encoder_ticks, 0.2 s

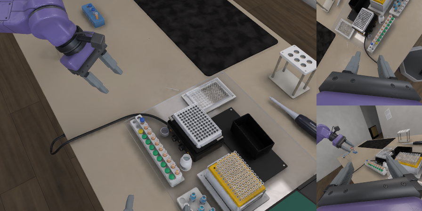R joints 137 90 44 141 101 7 -2, 459 -129 234, 60 79 -10, 76 -61 -20, 94. L joints 132 63 67 110 85 80 -47, 529 216 223, 40 -30 -87, -88 -39 -27, 50. Torso joints 576. Camera 361 -298 806, 31 52 -80, 85 -53 -1
3601,3069,2552,3653,3196,2131,2025,94,3550,2765,2809,3304,3013,2964,1510,50,576

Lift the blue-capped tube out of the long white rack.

3601,3069,2552,3653,3199,2130,2023,94,3509,2560,2773,3127,3046,3073,1327,50,576
